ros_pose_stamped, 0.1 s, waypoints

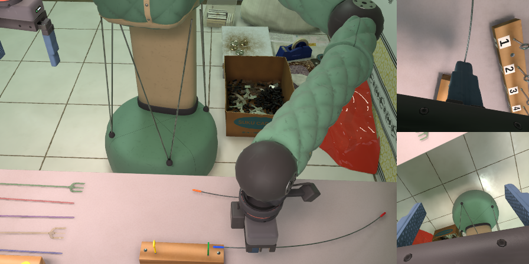R 726 -19 266, 0 0 -100, 0 -100 0, 110. L 935 477 66, 0 0 -100, 98 21 0, 0. Camera 1342 461 742, -70 -15 -70, -21 98 0
right_pose: {position: {x: 0.7256, y: -0.0190, z: 0.2659}, orientation: {x: 1.000, y: 0.000, z: -0.001, w: 0.001}}
right_gripper: {position: 0.1100}
left_pose: {position: {x: 0.9354, y: 0.4765, z: 0.0660}, orientation: {x: -0.630, y: -0.777, z: -0.001, w: 0.002}}
left_gripper: {position: 0.0000}

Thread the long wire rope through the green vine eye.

right_pose: {position: {x: 0.7258, y: -0.0187, z: 0.2664}, orientation: {x: 1.000, y: 0.000, z: 0.000, w: 0.001}}
left_pose: {position: {x: 0.9375, y: 0.4668, z: 0.0660}, orientation: {x: -0.626, y: -0.779, z: -0.001, w: 0.002}}
left_gripper: {position: 0.0001}
